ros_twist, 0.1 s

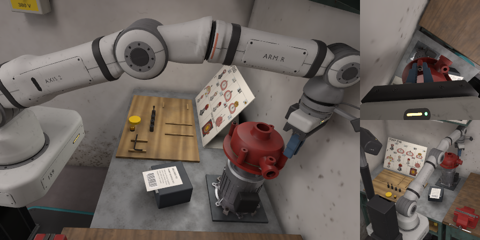R 796 -10 289, 0 0 -100, -76 -66 0, 13. Base. Camera 507 -429 637, 1 82 -58, 99 7 11

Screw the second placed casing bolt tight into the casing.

twist: {linear: {x: 0.008, y: 0.005, z: -0.004}, angular: {x: 0.00, y: 0.00, z: 2.23}}
gripper: {position: 0.013}
cmd_vel: {linear: {x: 0.000, y: 0.000}, angular: {z: 0.00}}
